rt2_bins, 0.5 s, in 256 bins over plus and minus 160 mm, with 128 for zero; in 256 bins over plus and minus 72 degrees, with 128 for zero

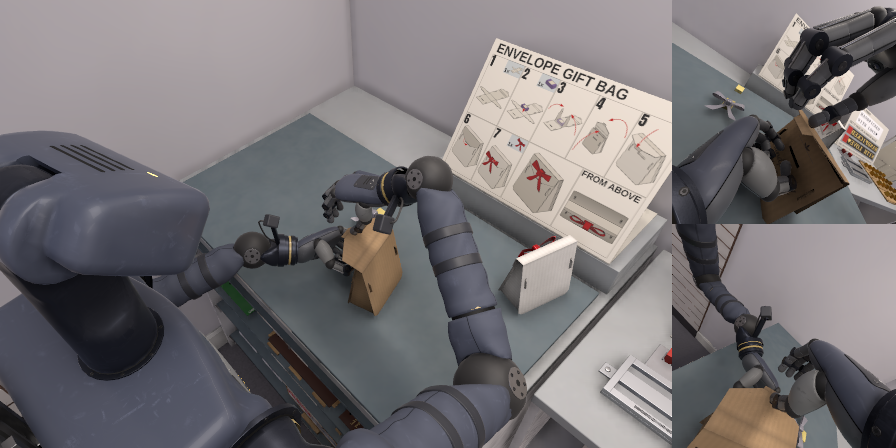R 478 123 982, -6 28 -96, -19 94 29, 33, tips 15 23 125, 21 71 126, 4 71 126, -13 71 121, -27 73 109. L 486 83 888, 18 -95 -26, -98 -19 0, 8, tips 17 -31 106, 18 -63 108, 6 -44 74, -10 -40 66, -22 -39 59. Base. Camera 32 -340 1652, 47 51 -72, 68 -73 -7

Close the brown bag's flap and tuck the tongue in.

0 134 82 147 103 123 129 166 129 128 128 128 128 128 128 128 128 128 128 128 128 128 128 123 156 129 128 127 128 255 128 124 128 128 135 128 128 128 128 128 128 128 128 128 128 128 128 128
